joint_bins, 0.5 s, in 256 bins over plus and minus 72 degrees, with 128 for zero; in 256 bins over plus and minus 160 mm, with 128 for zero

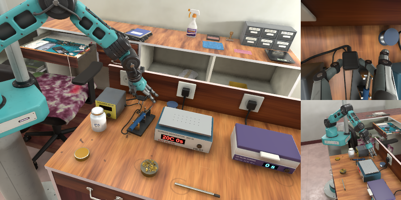R joints -60 54 87 -11 21 34, 284 563 69, -1 34 -94, 85 50 17, 30, tips 0 -23 121, 19 70 121, 0 21 122, -19 66 121. Camera 871 20 611, -57 59 -57, 68 73 6

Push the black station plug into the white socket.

131 124 133 121 127 91 35 128 128 128 128 128 128 128 128 128 128 128 128
